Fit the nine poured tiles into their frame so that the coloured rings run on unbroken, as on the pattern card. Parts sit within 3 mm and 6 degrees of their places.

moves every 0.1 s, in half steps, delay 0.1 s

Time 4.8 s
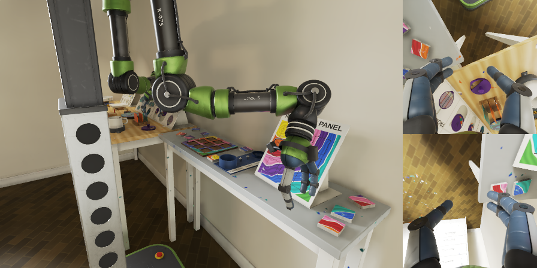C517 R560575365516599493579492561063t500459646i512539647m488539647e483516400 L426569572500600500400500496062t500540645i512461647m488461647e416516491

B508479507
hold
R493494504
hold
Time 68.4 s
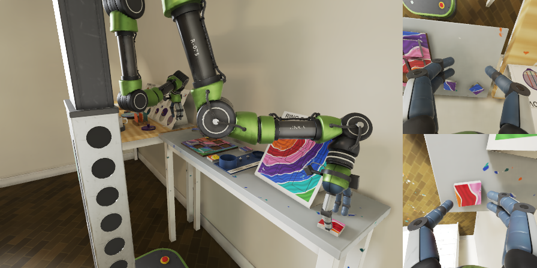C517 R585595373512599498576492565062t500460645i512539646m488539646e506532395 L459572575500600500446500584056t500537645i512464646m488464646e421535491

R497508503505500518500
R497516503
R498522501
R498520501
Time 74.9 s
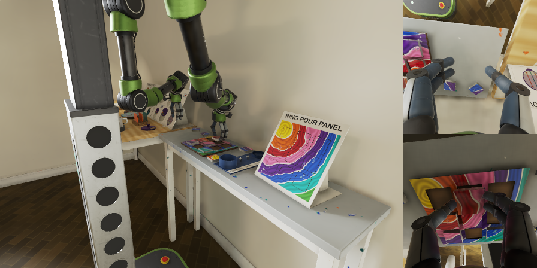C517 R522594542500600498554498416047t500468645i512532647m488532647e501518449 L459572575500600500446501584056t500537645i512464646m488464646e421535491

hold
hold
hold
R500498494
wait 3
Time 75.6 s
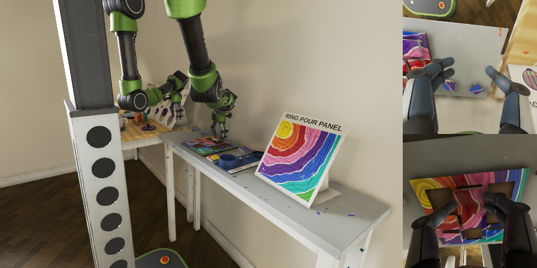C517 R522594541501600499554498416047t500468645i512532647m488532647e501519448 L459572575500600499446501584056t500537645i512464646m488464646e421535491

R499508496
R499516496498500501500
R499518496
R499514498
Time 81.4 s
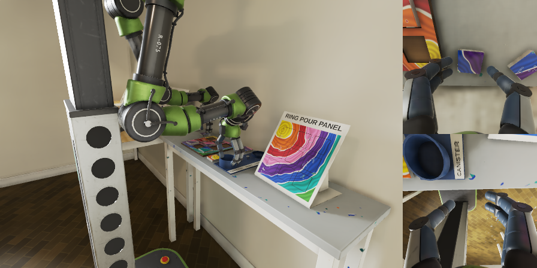C517 R522583442500600501559500420055t500463645i512536647m488536647e458531385 L504595582501600498454502589062t500540645i512461646m488460646e445530511

hold
hold
L496498499
hold
hold
R498500499 L499498498
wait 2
L499518498
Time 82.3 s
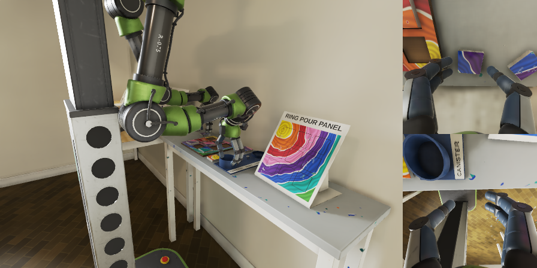C517 R522583442500600500559500420055t500463645i512536647m488536647e458531385 L503594581501600498454502589062t500540645i512461646m488460646e445530511

L501536498
L501536498
L500520500
hold
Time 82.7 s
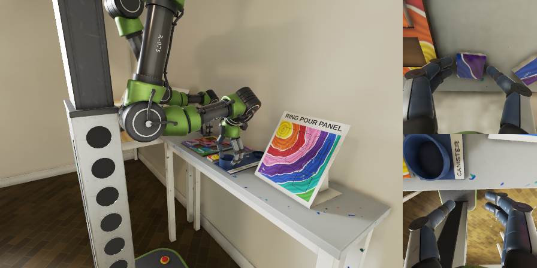C517 R522583442500600500559500420055t500463645i512536647m488536647e458531385 L504600581501600498454502589062t500540645i512461646m488460646e446529512

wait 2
L499500498
hold
Lt500496500i500504500m500504500
Lt500495500i500505500m500505500
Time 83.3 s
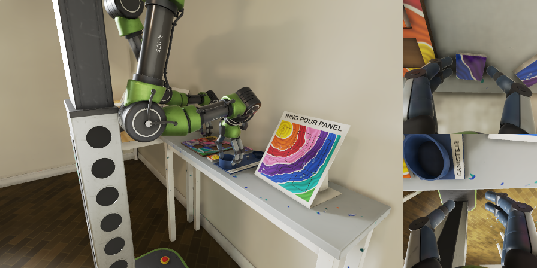C517 R522583442500600500559500420055t500463645i512536647m488536647e458531385 L503600581501600498454502589062t500540645i512461646m488460646e446529512

L498498499t500495500
Lt500495500i500505500m500505500
Lt500495500i500505500m500505500
Lt500495500i500505500m500505500
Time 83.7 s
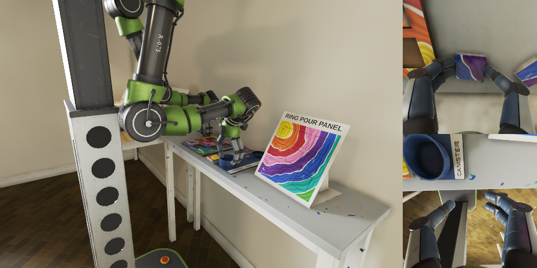C517 R522583442500600500559500420055t500463645i512536647m488536647e458531385 L503600581501600498454502589053t500535646i512466646m488465646e446529512

Lt500500499i500500501m500505500
Lt500497499i500502500m500502500
Lt500492498i500505499m500504499
Lt500488498i500508498m500506499
L499496498
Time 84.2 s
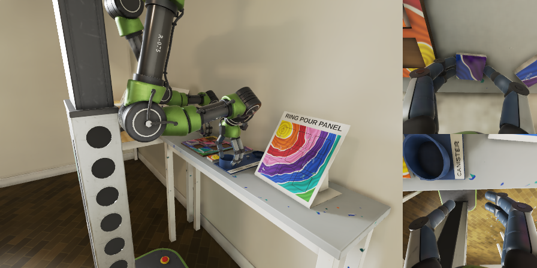C517 R522583442500600500559500420055t500463645i512536647m488536647e458531385 L503600581501600498454502589048t500533645i512468647m488468646e446529512

L499486498i500508498m500508498
L499474498500502500500
L497466489500508500500
L495464474502518501500i500508499m500508499
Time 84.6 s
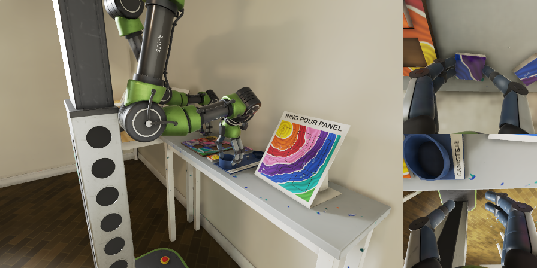C517 R522583442500600500559500420055t500463645i512536647m488536647e458531385 L503598581501600498455502589047t500532645i512468646m488468646e445530511

L491466453502532501500
L489470438502544499500
L486476421502556499500
L484482409502564499500
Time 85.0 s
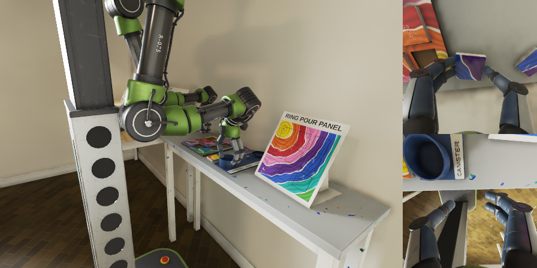C517 R522583442500600500559500420055t500463645i512536647m488536647e458531385 L502592573501600499474501597047t500532645i512467647m488468646e436533502

L483486399502572499500
L481490396503574497500
L480494394503576497500
L480496394503576497500
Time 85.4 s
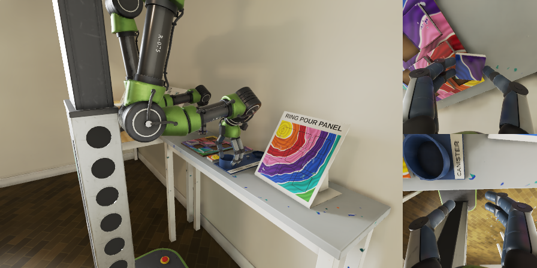C517 R522583442500600500559500420055t500463645i512536647m488536647e458531385 L499590556502600501517499598047t500532645i512467647m488468646e420535490

L482498394503576497500
L481498396505576497500
L482500401505572497500
L484500409502564499500
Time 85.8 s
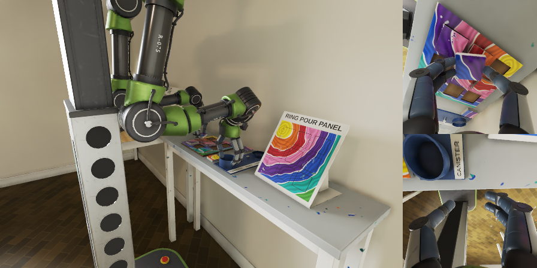C517 R522583442500600500559500420055t500463645i512536647m488536647e458531385 L496589539503600503555496583047t500532645i512467647m488468646e408534484

L487500427502552499500
L490500445501540498500
L494508465501526498500
L498514480500514500500
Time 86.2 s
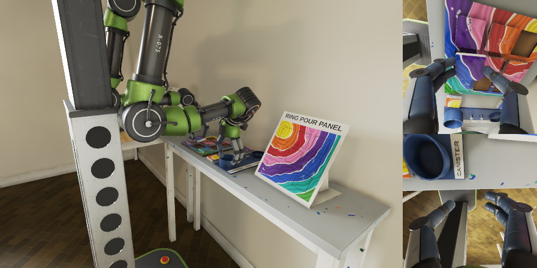C517 R522583442500600500559500420055t500463645i512536647m488536647e458531385 L494589525505600504582493557047t500532645i512467647m488468646e396531481

L498518491
L499516498
L500512500498500499500
L498508499
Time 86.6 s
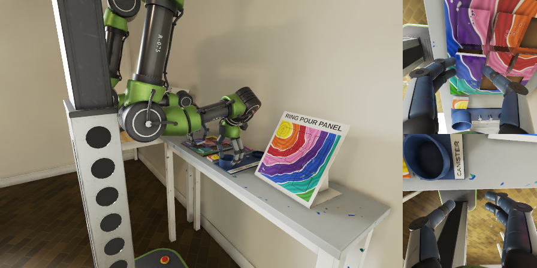C517 R522583442500600500559500420055t500463645i512536647m488536647e458531385 L494592523505600504584494554047t500532645i512467647m488468646e395531481

hold
L499502498
hold
hold
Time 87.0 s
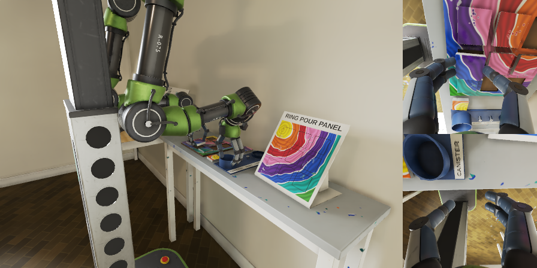C517 R522583442500600500559500420055t500463645i512536647m488536647e458531385 L493593523505600503584494554047t500532645i512467647m488468646e396531481

L500498500
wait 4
L500500500
hold
hold
hold
L499508502
L501516502
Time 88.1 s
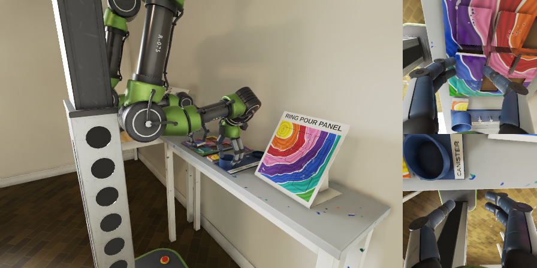C517 R522583442500600500559500420055t500463645i512536647m488536647e458531385 L494594523505600503584494554047t500532645i512467647m488468646e396531481

L501518502
L500516500
L498510499
L498508499
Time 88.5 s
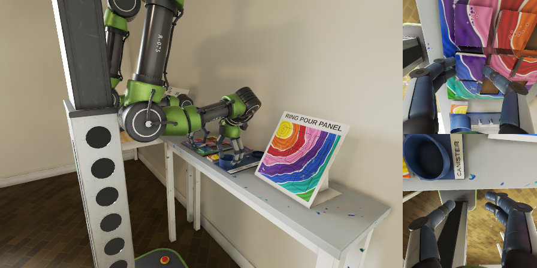C517 R522583442500600500559500420055t500463645i512536647m488536647e458531385 L494596524505600503584494554047t500532645i512467647m488468646e397532481

hold
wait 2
L498498499
L497496497500502500500
L497498497
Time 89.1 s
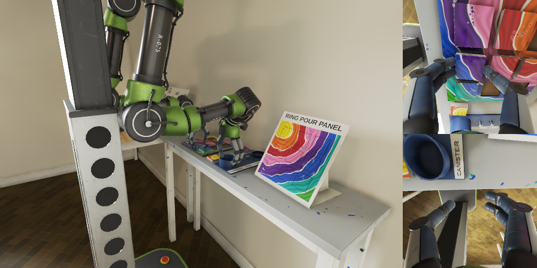C517 R522583442500600500559500420055t500463645i512536647m488536647e458531385 L494597524505600503584494554047t500532645i512467647m488468646e396532481

L498500499
L500502500
hold
hold
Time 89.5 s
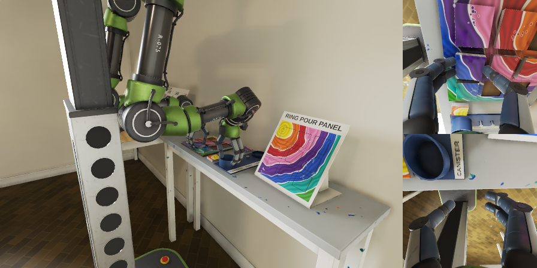C517 R522583442500600500559500420055t500463645i512536647m488536647e458531385 L494597523505600503584494553047t500532645i512467647m488468646e396532481

hold
hold
Lt500495499i500504499m500505499
Lt500501500i500501500m500501500
Lt500502500i500498500m500498500
Lt500502500i500497500m500497500
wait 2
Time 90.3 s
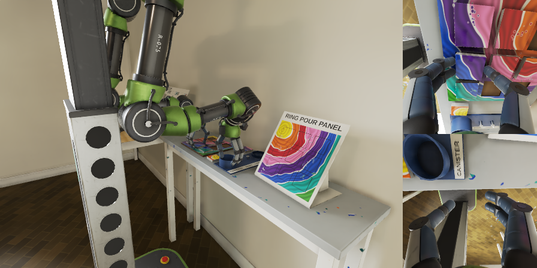C517 R522583442500600500559500420055t500463645i512536647m488536647e458531385 L494597523505600503584494553051t500534645i512466646m488465646e397532481

L496500499t500502500i500498500
L493500496
L491500495
L493498496
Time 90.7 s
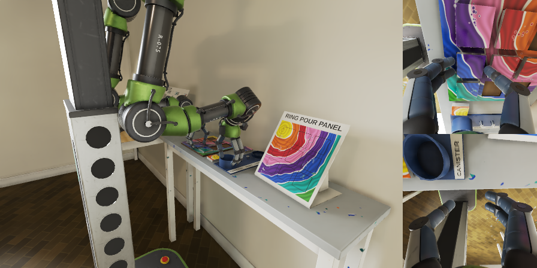C517 R522583442500600500559500420055t500463645i512536647m488536647e458531385 L493597523505600503584494553054t500536645i512465646m488465646e396531481

L495492496
L499482498t500499500
L503476490t500499500
L513474477t500500501i500501500
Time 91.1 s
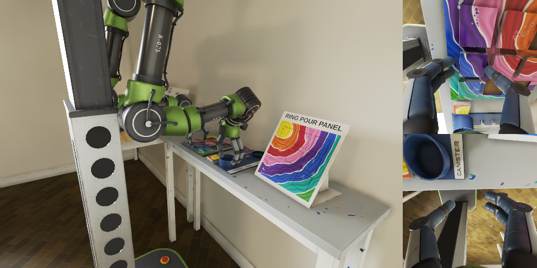C517 R522583442500600500559500420055t500463645i512536647m488536647e458531385 L493596523505600503584494553054t500536645i512464646m488465646e395531481

L524480455498502501500t500501500
L537486434497504503500
L546492416496504505500
L551496407496506505500
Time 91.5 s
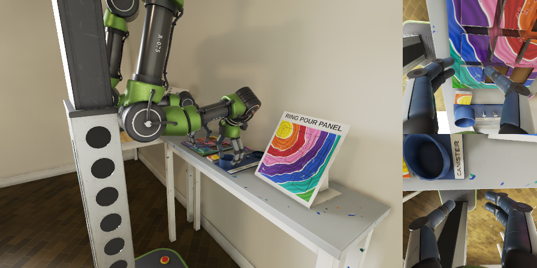C517 R522583442500600500559500420055t500463645i512536647m488536647e458531385 L498592512504600502585496552054t500536645i512465646m488465646e397532486

L552498403496506505500
L553498401496506505500
L551498407496504505500
L544498417496504505500
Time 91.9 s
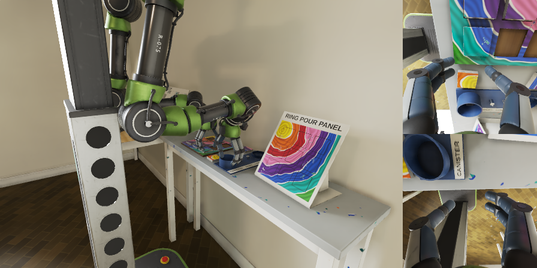C517 R522583442500600500559500420055t500463645i512536647m488536647e458531385 L508592495500600500587499549055t500537645i512465646m488465646e406534492

L533502439
L519510464
L507514483
L502512494
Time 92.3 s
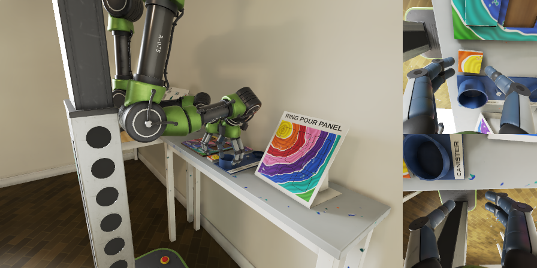C517 R522583442500600500559500420055t500463645i512536647m488536647e458531385 L512593487499600500588501548055t500537645i512465646m488465646e412535492

hold
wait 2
Lt500504500i500496500m500496500
hold
hold
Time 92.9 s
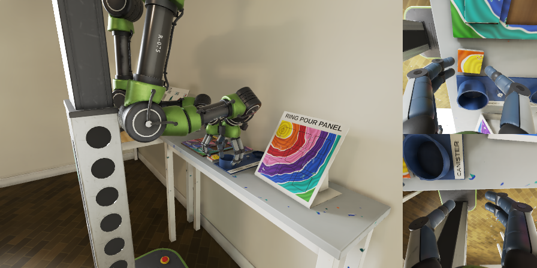C517 R522583442500600500559500420055t500463645i512536647m488536647e458531385 L512595487499600499588501548057t500538645i512463646m488463646e412535492

hold
L498502499
L496520501500502500500
L496536501
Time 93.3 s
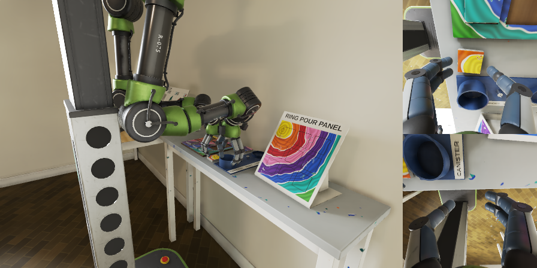C517 R522583442500600500559500420055t500463645i512536647m488536647e458531385 L512595487499600499588501548062t500540645i512461646m488461646e412535492

L496536501
L498520501
hold
hold
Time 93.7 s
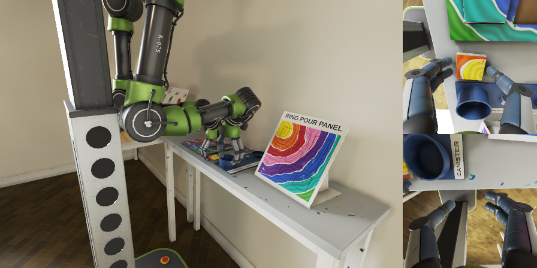C517 R522583442500600500559500420055t500463645i512536647m488536647e458531385 L512600487499600499588502547062t500540645i512461646m488461646e412535492

L498500499
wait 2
Lt500495500i500505500m500505500
hold
Lt500495500i500505500m500505500
Lt500495500i500505500m500505500
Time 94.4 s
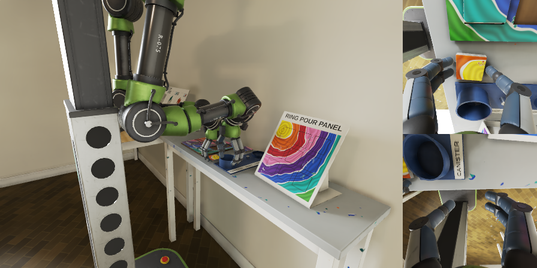C517 R522583442500600500559500420055t500463645i512536647m488536647e458531385 L512600487499600499588502547055t500536645i512465646m488465646e412535492

Lt500495500i500505500m500505500
Lt500495500i500505500m500505500
Lt500499500i500501500m500501500
Lt500495499i500504499m500504499
Lt500491498i500506499m500506499
Lt500490498i500507499m500507499
L500494500t500490498i500508499m500508499
L498484499
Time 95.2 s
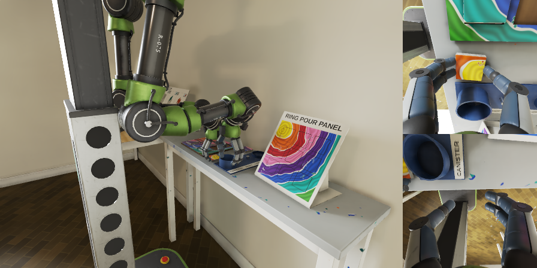C517 R522583442500600500559500420055t500463645i512536647m488536647e458531385 L512600487499600499588502547047t500533645i512468647m488468647e412535492

L498472506500496500500
L498464514500490500500
L499464531500478500500
L499468550501466498500
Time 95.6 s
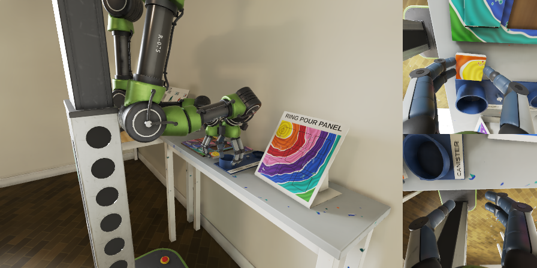C517 R522583442500600500559500420055t500463645i512536647m488536647e458531385 L512595489499600499585502552047t500533645i512468647m488468647e412535492

L498474568501452498500
L497478585498442499500
L498484596498434499500
L498488602498428499500
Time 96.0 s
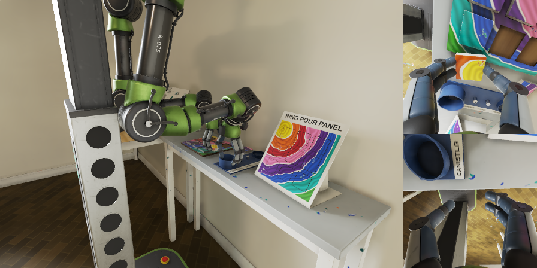C517 R522583442500600500559500420055t500463645i512536647m488536647e458531385 L512591503500600497564502577047t500533645i512468647m488468647e414535491

L499492606498426499500
L499494608498424499500
L500494609498426501500
L499496608498424501500
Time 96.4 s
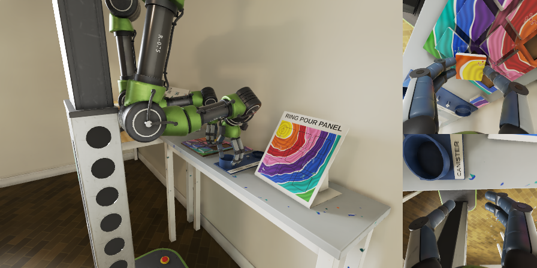C517 R522583442500600500559500420055t500463645i512536647m488536647e458531385 L512590522502600495523504597047t500533645i512468647m488468647e422535491

L499498608496426501500
L497498606496426501500
L498498602495430503500
L498496596495434503500
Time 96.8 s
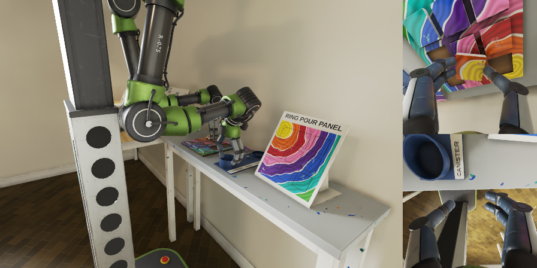C517 R522583442500600500559500420055t500463645i512536647m488536647e458531385 L512590541504600493478508597047t500533645i512468647m488468647e434534496

L498498583497442503500
L497498566498454501500
L497502545498468501500
L499508525498482501500
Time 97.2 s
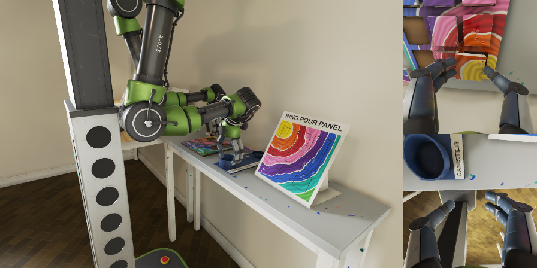C517 R522583442500600500559500420055t500463645i512536647m488536647e458531385 L512590554505600492450510586047t500533645i512468647m488468647e442532502

L499514510
L499516502502498501500
L498512499
L498510499
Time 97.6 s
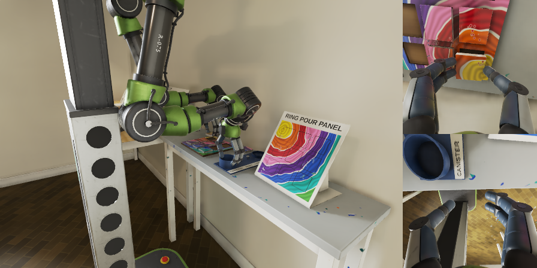C517 R522583442500600500559500420055t500463645i512536647m488536647e458531385 L512593555505600492447509584047t500533645i512468647m488468647e443532503

hold
L498502499
hold
hold
L499508498
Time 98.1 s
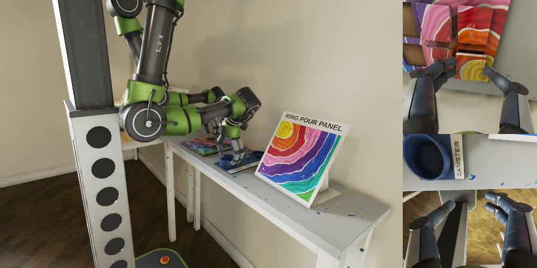C517 R522583442500600500559500420055t500463645i512536647m488536647e458531385 L512594555505600492447509584047t500533645i512468647m488468647e443532503

L499514498501498498500
L499518498
L499516498
L499510498
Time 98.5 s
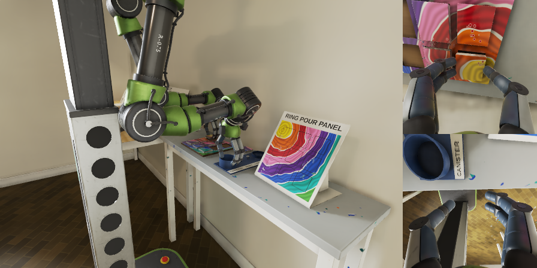C517 R522583442500600500559500420055t500463645i512536647m488536647e458531385 L512597555506600492446509584047t500533645i512468647m488468647e443532503

L498506499
L498502499
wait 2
Lt500495499i500504499m500504499
L498500499500500500500t500499500i500501500m500501500
Lt500502500i500498500m500498500
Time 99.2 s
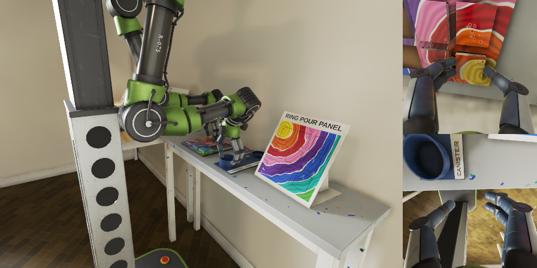C517 R522583442500600500559500420055t500463645i512536647m488536647e458531385 L512597555506600493446509584048t500532645i512467647m488468647e443532503

Lt500503500i500497500m500497500
Lt500503500
hold
L498500501t500502500
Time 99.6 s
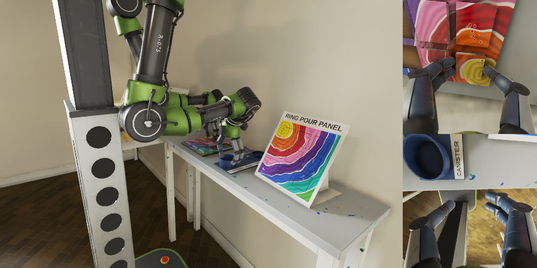C517 R522583442500600500559500420055t500463645i512536647m488536647e458531385 L512597555506600493446509584052t500534645i512465647m488465647e443532503

L494500505t500502500
L494498506t500503500
hold
L495492503
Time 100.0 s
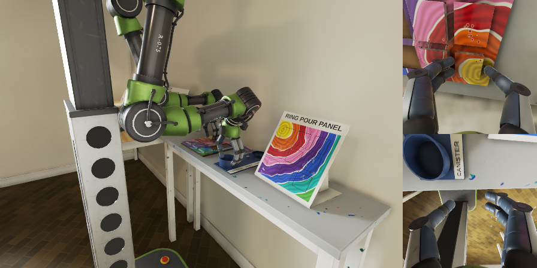C517 R522583442500600500559500420055t500463645i512536647m488536647e458531385 L512597556506600493446509584055t500536645i512464647m488464647e443532503

L498480501t500500501
L507472492
L524474476502500501500
L547482454503502503500
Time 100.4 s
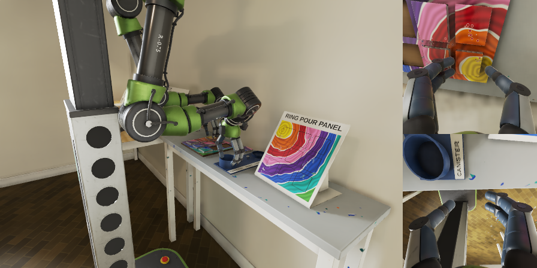C517 R522583442500600500559500420055t500463645i512536647m488536647e458531385 L513594555506600493446509584055t500537645i512464647m488464647e444532503

L568488435503504503500
L582492422503504503500
L589494414503504503500
L592496411
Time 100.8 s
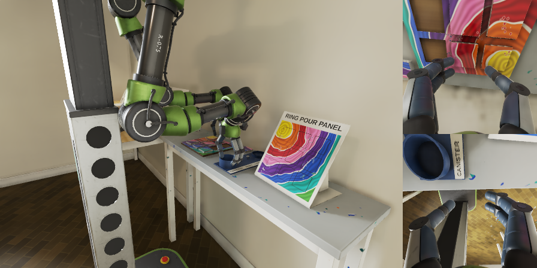C517 R522583442500600500559500420055t500463645i512536647m488536647e458531385 L526592542503600495448506585055t500536645i512464647m488464647e452529502

L592498409504504501500
L594498410
L594498410503504503500
L589496414501504502500
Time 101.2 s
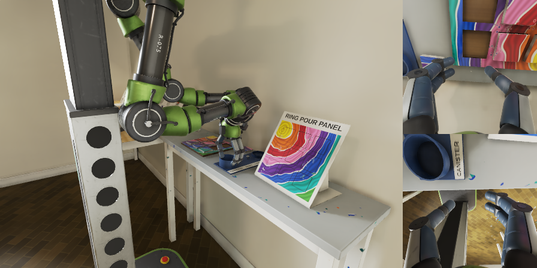C517 R522583442500600500559500420055t500463645i512536647m488536647e458531385 L543592526502600498449503586055t500536645i512464647m488464647e467523498

L577496425
L557502444500502500500
L533508466
L513512483
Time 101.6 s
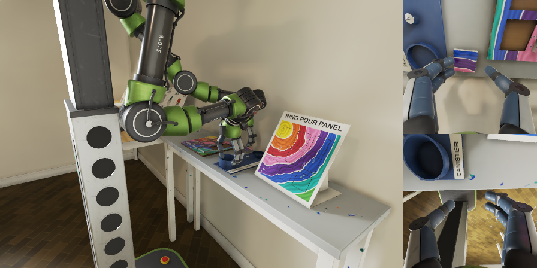C517 R523583442500600500559500420055t500463645i512536647m488536647e458531385 L554593516500600498451502587055t500536645i512464647m488464647e478516495

L502510494
L498506499
hold
hold
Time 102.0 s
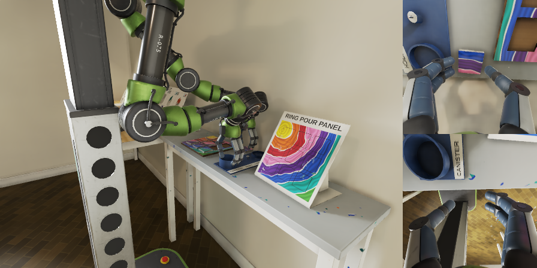C517 R522583442500600500559500420055t500463645i512536647m488536647e458531385 L555595515501600498451502587055t500536645i512464647m488464647e481513495

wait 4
L496498501
hold
hold
hold
L498518501500502500500t500502500i500498500m500498500
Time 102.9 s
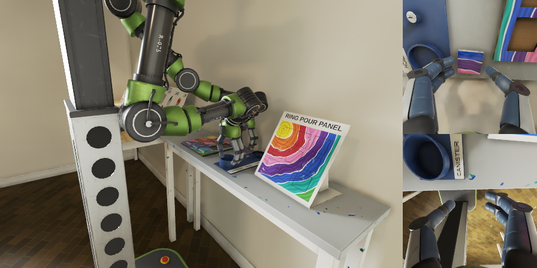C517 R522583442500600500559500420055t500463645i512536647m488536647e458531385 L555595515501600498451502587055t500536645i512464647m488464647e481513495

L495536503
L495536503
L498520501
hold
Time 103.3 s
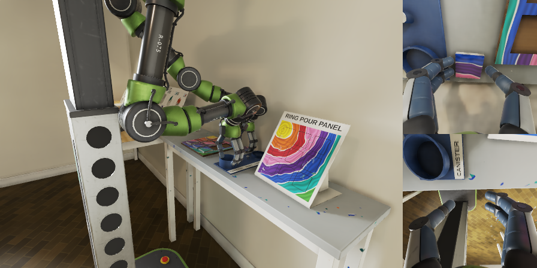C517 R522583442500600500559500420055t500463645i512536647m488536647e458531385 L555600515500600498451502587058t500538645i512463647m488463647e483511495

hold
hold
Lt500496500i500504500m500504500
Lt500495500i500505500m500505500
Lt500495500i500505500m500505500
